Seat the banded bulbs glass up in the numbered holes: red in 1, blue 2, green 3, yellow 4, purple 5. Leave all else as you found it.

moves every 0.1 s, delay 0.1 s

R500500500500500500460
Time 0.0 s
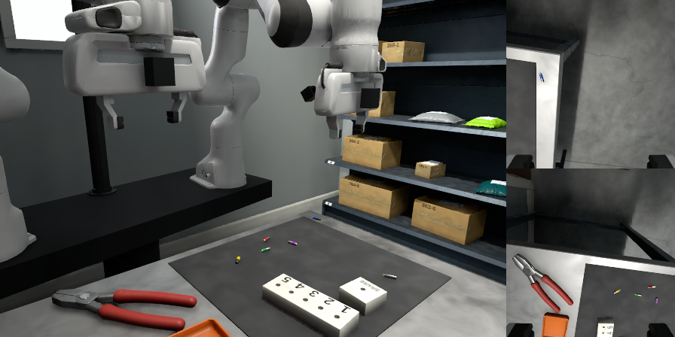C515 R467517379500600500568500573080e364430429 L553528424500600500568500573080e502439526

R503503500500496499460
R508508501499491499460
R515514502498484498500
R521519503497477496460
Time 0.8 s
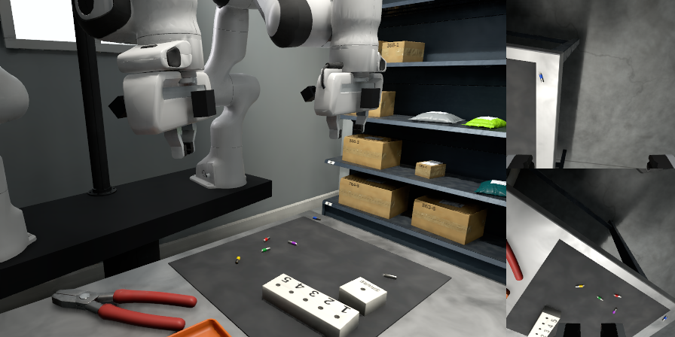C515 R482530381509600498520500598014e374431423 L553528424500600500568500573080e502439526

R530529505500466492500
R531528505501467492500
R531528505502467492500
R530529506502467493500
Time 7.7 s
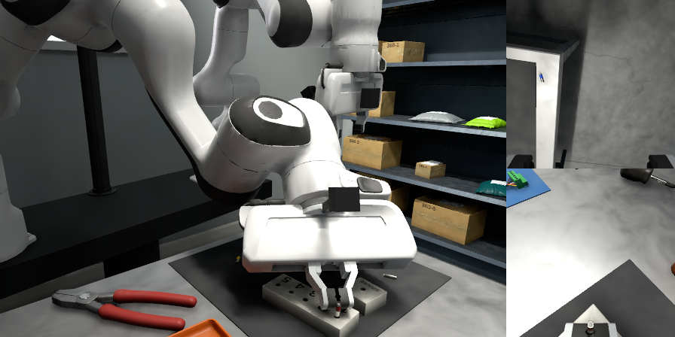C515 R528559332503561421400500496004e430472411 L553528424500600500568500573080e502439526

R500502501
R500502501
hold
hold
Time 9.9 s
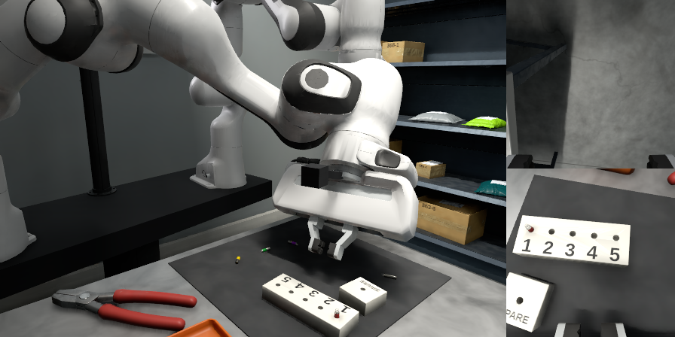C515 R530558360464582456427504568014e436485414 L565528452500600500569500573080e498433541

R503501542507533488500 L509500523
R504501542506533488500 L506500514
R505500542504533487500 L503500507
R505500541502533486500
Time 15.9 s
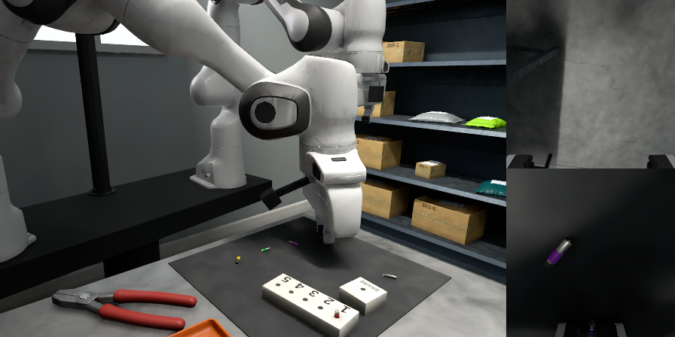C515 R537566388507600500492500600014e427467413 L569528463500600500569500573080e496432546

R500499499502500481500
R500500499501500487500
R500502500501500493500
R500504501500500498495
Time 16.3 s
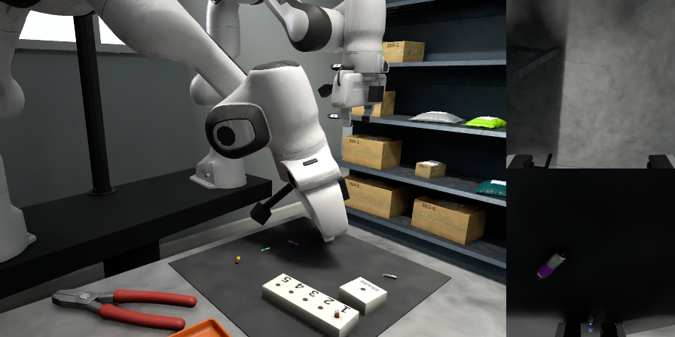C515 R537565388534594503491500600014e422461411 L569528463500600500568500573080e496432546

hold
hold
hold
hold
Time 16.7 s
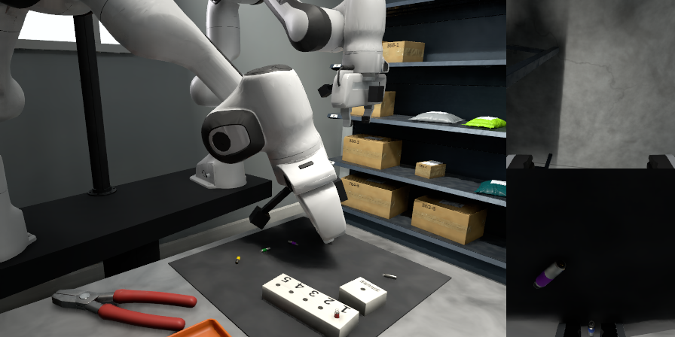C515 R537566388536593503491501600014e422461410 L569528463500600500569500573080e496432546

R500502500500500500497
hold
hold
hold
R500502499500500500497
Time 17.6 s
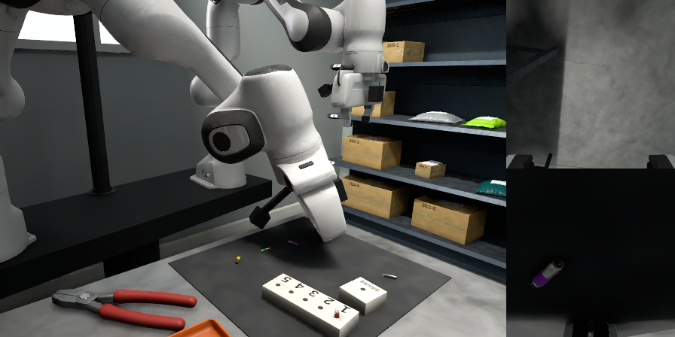C515 R537566388535594503490500600004e422461410 L569528463500600500569500573080e496432546

R495482483498486514500
R493479480496482517500
R492483474493479520500
R491489471491477522500
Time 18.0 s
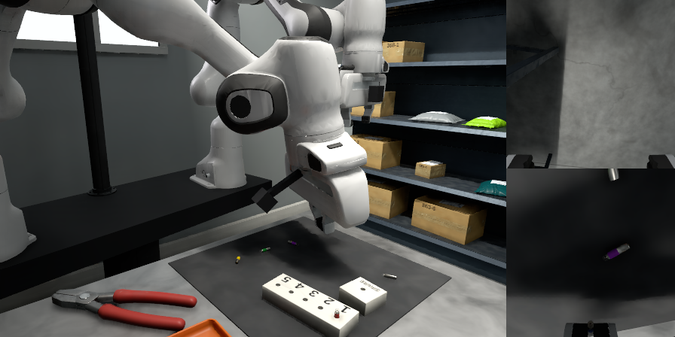C515 R534558381513599504467501594004e422461408 L569528464500600500568500573080e496432546

R491494471488476522500
R491497471486476521500
R492499470483476520500
R493500470482476518500
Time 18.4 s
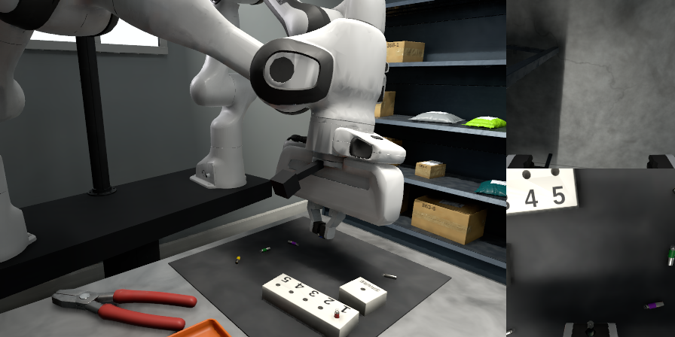C515 R530556367483597485434500575004e428470407 L569528463500600500569500573080e496432546

R493499471480476516500
R493499470478476514500
R494499470477475512500
R495499470477476510500e499491516
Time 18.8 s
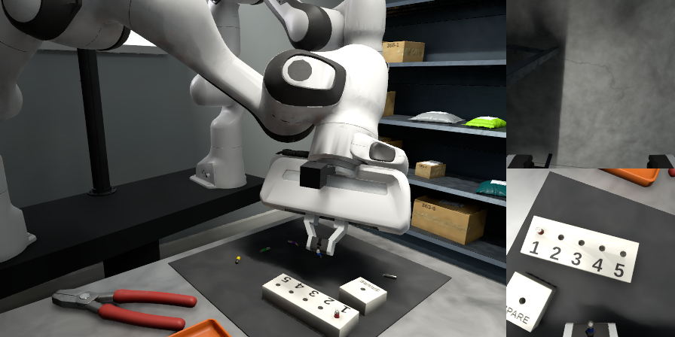C515 R527555354473582449411500546004e431474411 L569528463500600500568500573080e496432546

R495499473479478507500
R496500478481480504500
R497501483485484502500
R498503488489488502500
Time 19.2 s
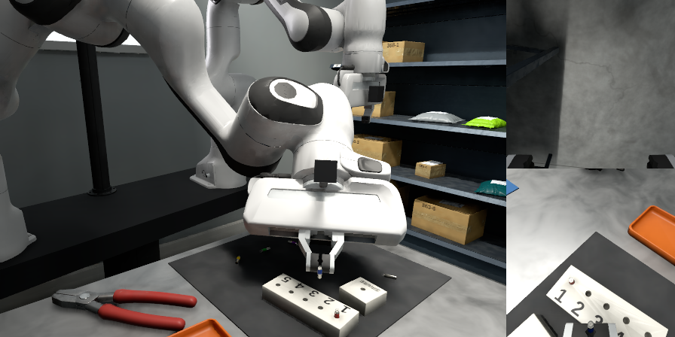C515 R525555343487560421401500516004e430471416 L569528463500600500568500573080e496432546

R499504492493492501500
R498503495496496500500
R500501498498498500500
hold
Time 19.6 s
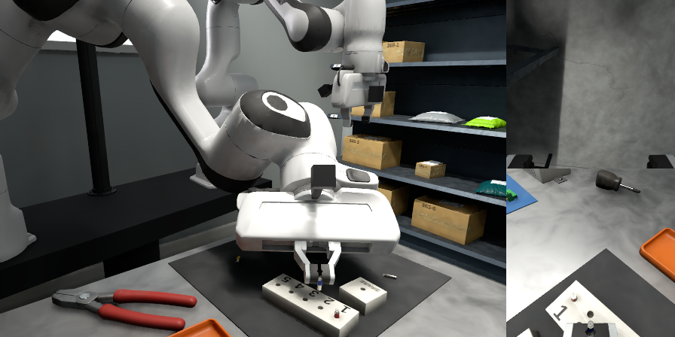C515 R524556340495552415400500506004e430470417 L569528463500600500569500573080e496432546

hold
hold
R499502496
R499503491
R499505490
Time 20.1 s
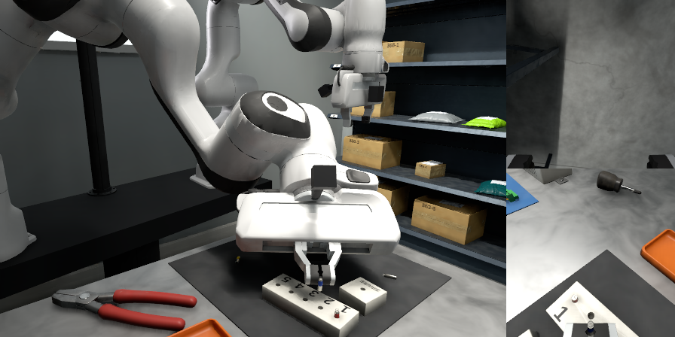C515 R524556339495552415400500505004e430470417 L569528463500600500569500573080e496432546

R500505494
R500504497
R500503498
hold
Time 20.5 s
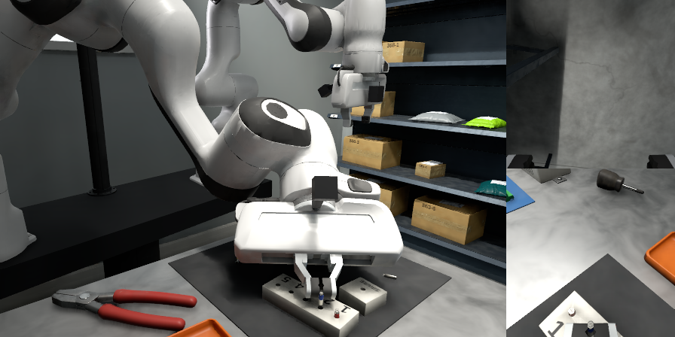C515 R524558336495552415400500505004e431472416 L569528463500600500568500573080e496432546

hold
hold
R500500501
R500501501
R501502501
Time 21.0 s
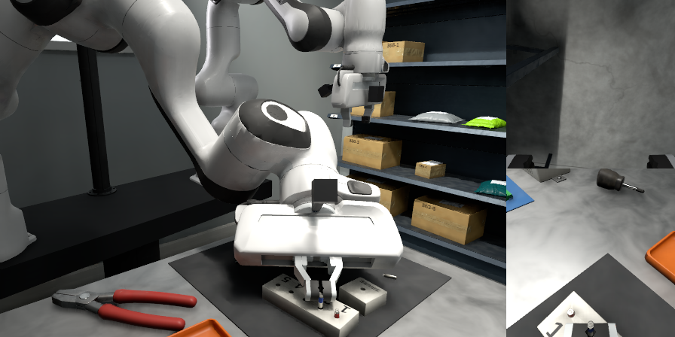C515 R524559336495552415400500505004e431472416 L569528463500600500568500573080e496432546

R500503500
R500503500
R500502500
hold
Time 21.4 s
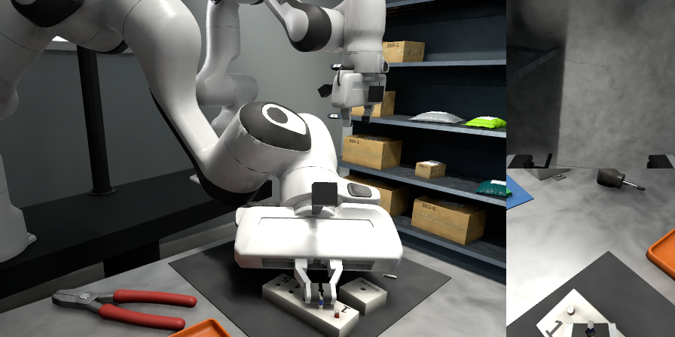C515 R524560336495552415400500505004e432473416 L569528463500600500569500573080e496432546

hold
R500501500500500500510
hold
hold
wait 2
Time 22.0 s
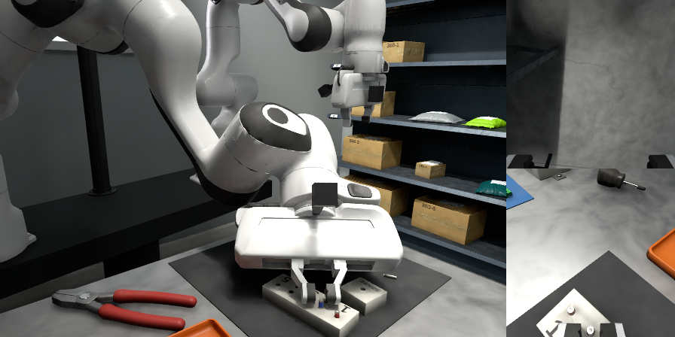C515 R524560336495552414400500505014e432473416 L569528463500600500568500573080e496432546

hold
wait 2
R497495506505504500500
R494490512511508499500
R493491519517512497500
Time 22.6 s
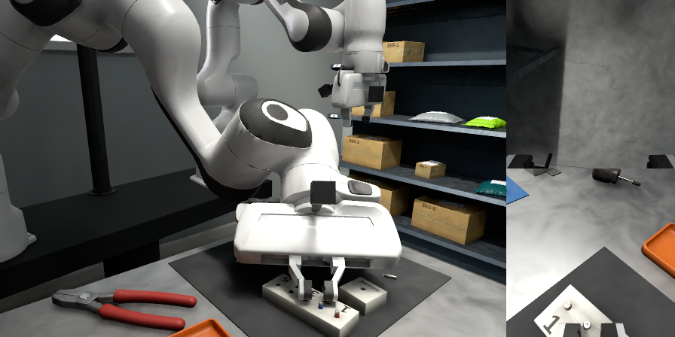C515 R523559338492556418400500509014e431472415 L569528463500600500569500573080e496432546

R490498524522516496500
R488501529525519493500
R487500532527521491500
R488500534529522489500
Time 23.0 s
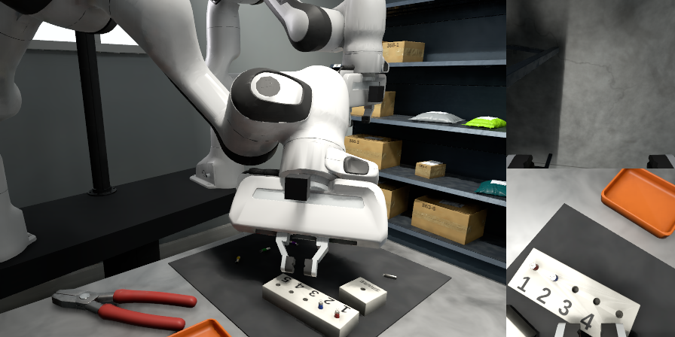C515 R519558349481581444406501534014e427466412 L569528463500600500569500573080e496432546

R488501535528522486500
R488500534526522483500
R489499533525521482500
R491499529522519482500
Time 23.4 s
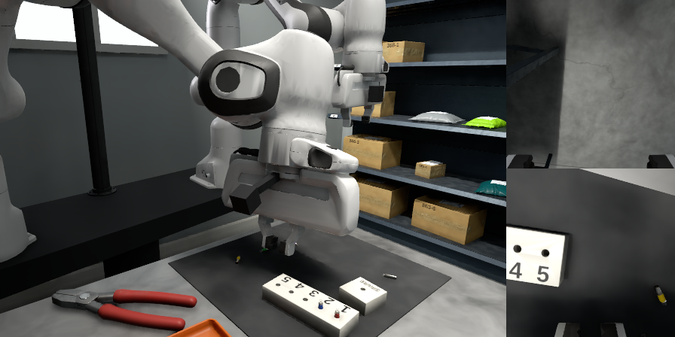C515 R514559364490598485422502563014e418457407 L569528463500600500568500573080e496432546

R492499525518517484500
R493499521514513486500
R495499515510510489500
R497500509506507493500
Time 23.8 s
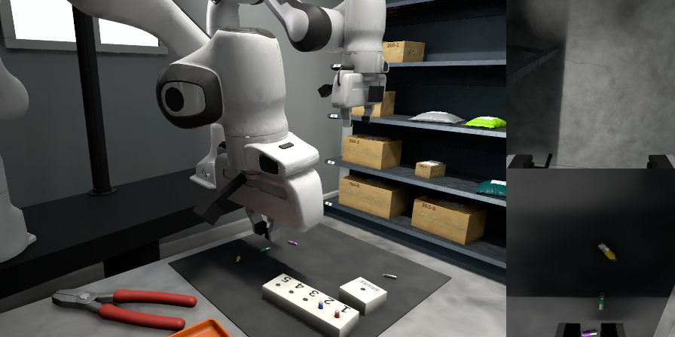C515 R510558375512599509439501579014e409449405 L569528463500600500569500573080e496432546

R498500505504504496500
hold
hold
R500500500500500500500
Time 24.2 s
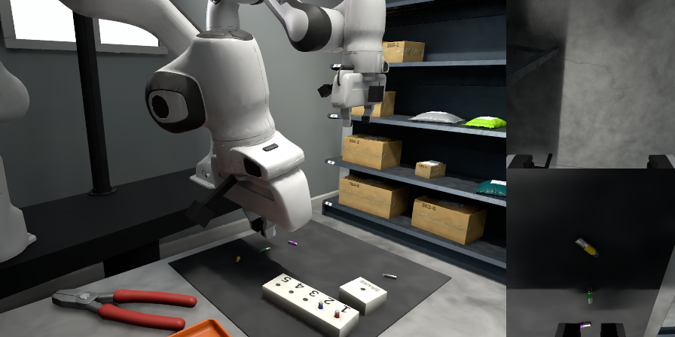C515 R510558377518598512443500583014e406448405 L569528463500600500569500573080e496432546

hold
R500501500501500499500
R501506501503500496500
R501511500505500493500
R501513500505500493500
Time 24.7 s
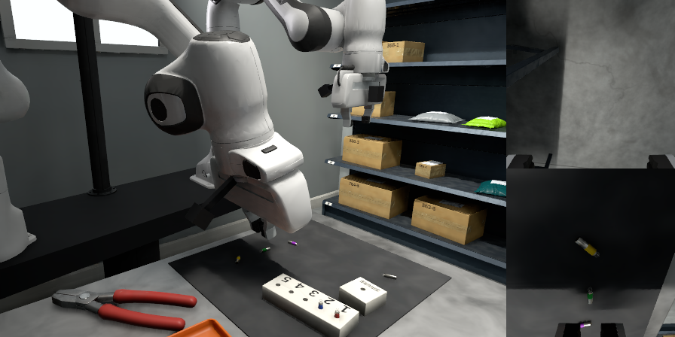C515 R510559377521597514444500583014e406448404 L569528463500600500568500573080e496432546

R501511499504500494500
R501509501502500496500
R500508500501501498500
R500505500
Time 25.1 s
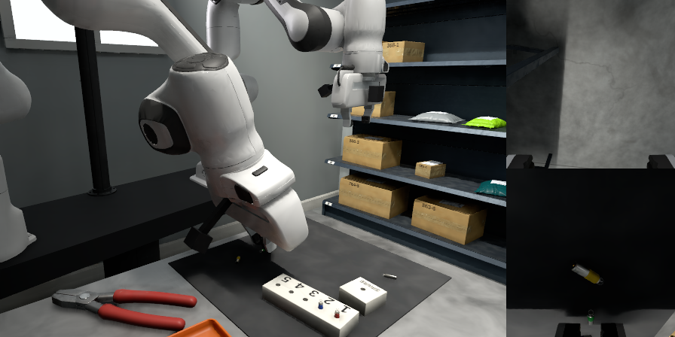C515 R510564377529594520443500582014e407450400 L569528463500600500568500573080e496432546

R500504499
hold
hold
R500502500500500500495
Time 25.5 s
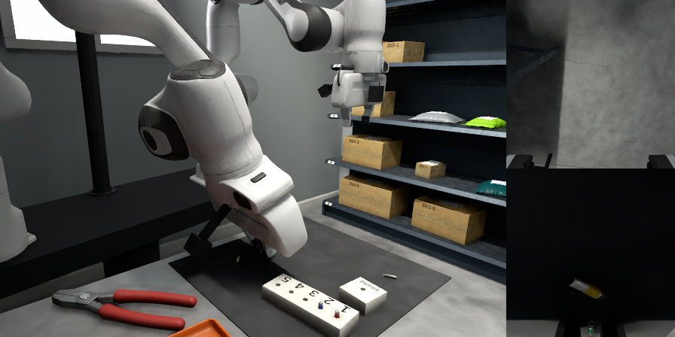C515 R510566377530593520444500583014e407451400 L569528463500600500568500573080e496432546

hold
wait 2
R500502500500500500497
hold
R500502500500500500497
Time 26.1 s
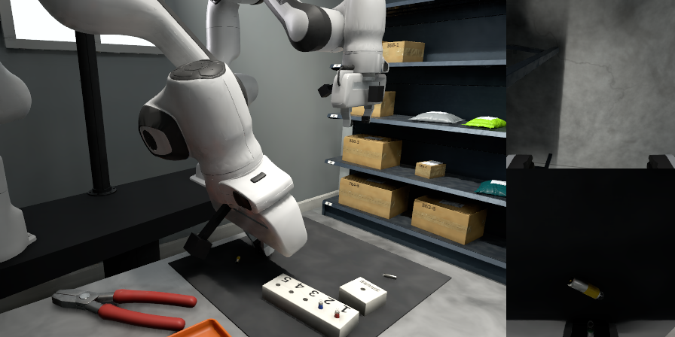C515 R510566377530593520444500583005e407451400 L569528463500600500568500573080e496432546

hold
hold
R500502500500500500504
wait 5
R501495496497496504500
R502489492494491508500
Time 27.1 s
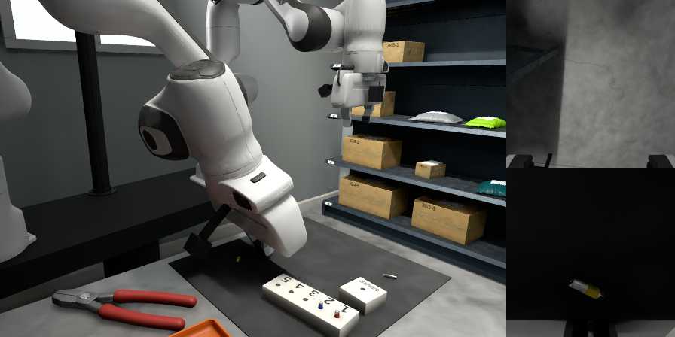C515 R510566377530593520444500583004e407451400 L569528463500600500568500573080e496432546

R504482488490487512500
R504481484486484515500
R504484480481481517500
R504489477478479518500
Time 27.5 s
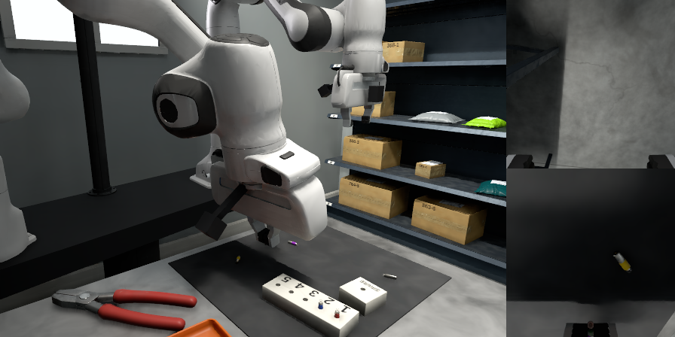C515 R512559372511599510429500571004e410451403 L569528463500600500568500573080e496432546

R506493476476478516500
R507496476475478514500
R507499477473478512500
R508499477472478510500
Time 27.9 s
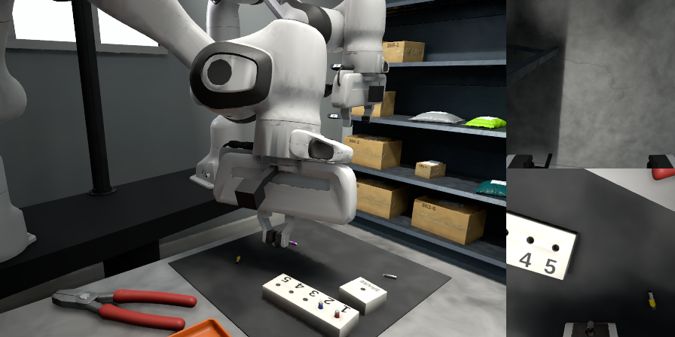C515 R514556361489596476410500543004e416456407 L569528463500600500569500573080e496432546

R508499477471477507500
R509499477472477505500
R508500480474480502500
R507500483477483500500e507505515
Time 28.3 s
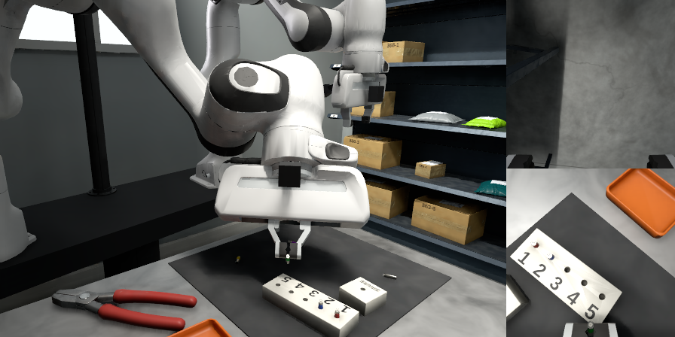C515 R517555351493576436401500510004e421459413 L569528463500600500568500573080e496432546

R505502487482485500500
R504503491487489499500
R502504494492493499500
R502502497495496499500
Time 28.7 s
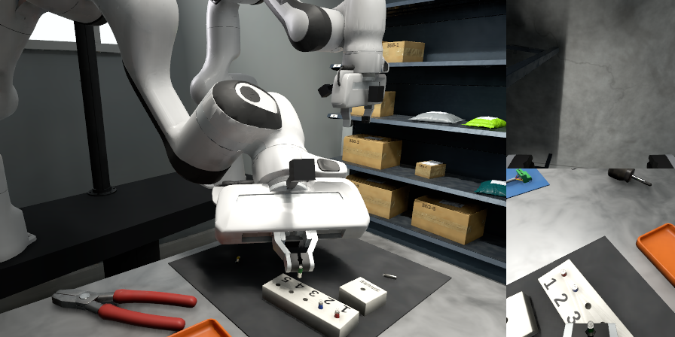C515 R520556344509555417401500489004e424461417 L569528463500600500568500573080e496432546

R501501499498498500500
hold
hold
R500500500
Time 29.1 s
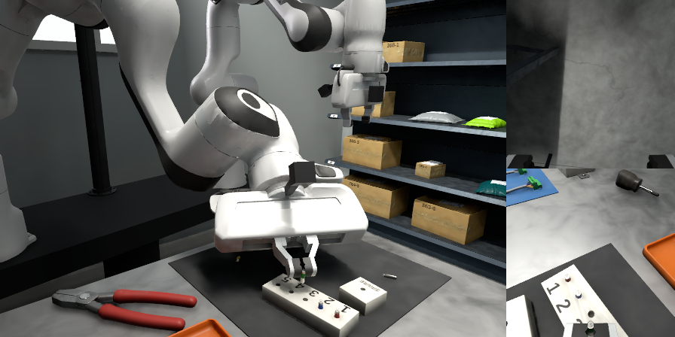C515 R520556343513552415401500485004e425461418 L569528463500600500569500573080e496432546

R500500499
R500501495
R501503491
R501505490
R501505493
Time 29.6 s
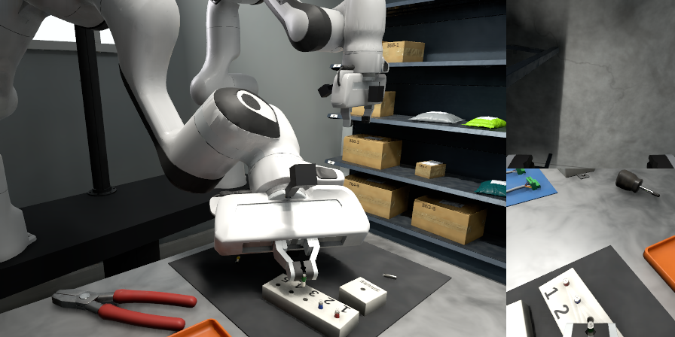C515 R520557341513552415401500485004e425462417 L569528463500600500568500573080e496432546

R501504497
R500503499
R500502500
hold
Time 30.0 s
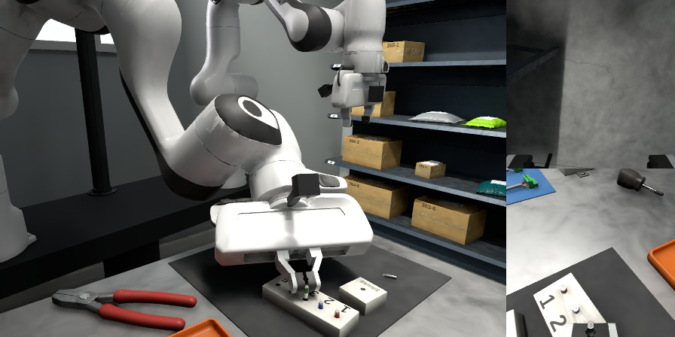C515 R521559339513552415401500485004e426464416 L569528463500600500569500573080e496432546

hold
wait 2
R500501500
R500502500
R500503500
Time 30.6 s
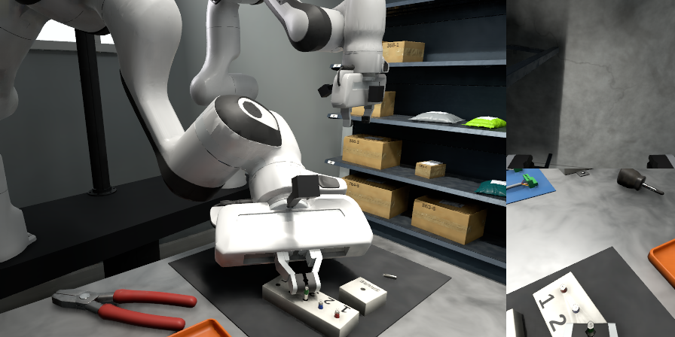C515 R521559339513552415401500485004e426464416 L569528463500600500568500573080e496432546

R500502500
R500502501
hold
hold
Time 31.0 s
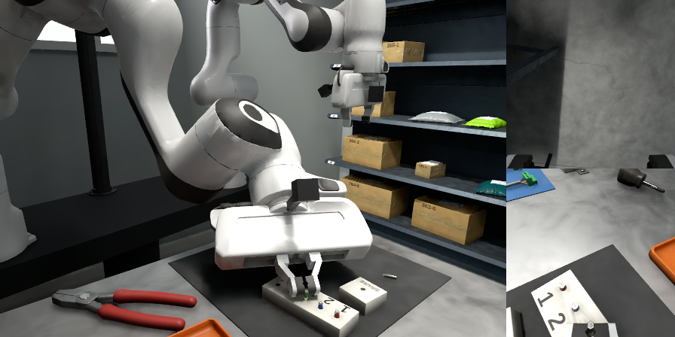C515 R521560340513552415401500485004e427465416 L569528463500600500568500573080e496432546

R500501500500500500510
hold
hold
hold
hold
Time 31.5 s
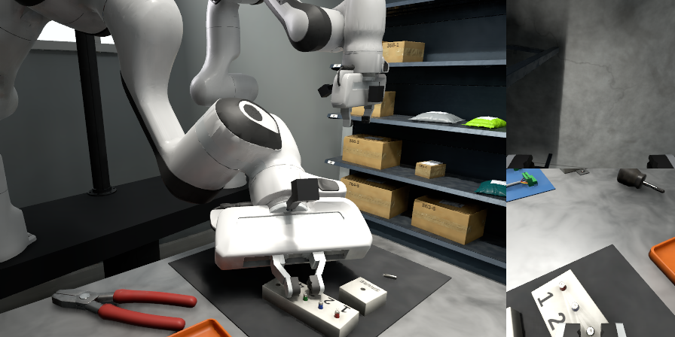C515 R521560340513551415401500485014e427465416 L569528463500600500568500573080e496432546

R500501500
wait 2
R499495501502506500500
R496489503505513500500
R495490506507521500500
